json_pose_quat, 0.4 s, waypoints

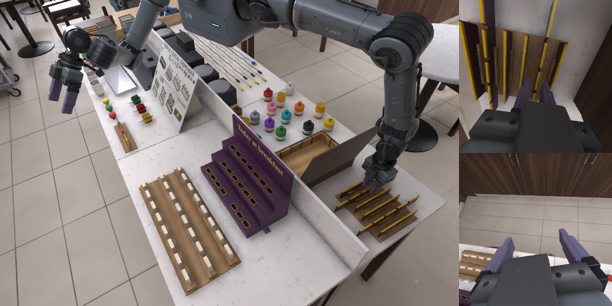R 571 -180 406, 65 0 -76, 0 -100 0, 94. L -52 652 72, 0 0 -100, -31 -95 0, 24. Base. Camera 690 740 922, -45 -51 -73, -69 72 -6
{"right": {"position": [0.571, -0.180, 0.406], "rotation": [0.000, -0.939, 0.001, -0.345], "gripper": 0.094}, "left": {"position": [-0.052, 0.652, 0.072], "rotation": [0.000, 0.988, -0.156, 0.001], "gripper": 0.024}, "base": [0.000, 0.000, 0.000]}

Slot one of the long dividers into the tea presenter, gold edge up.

{"left": {"position": [-0.051, 0.647, 0.040], "rotation": [0.000, 0.988, -0.157, 0.001]}}
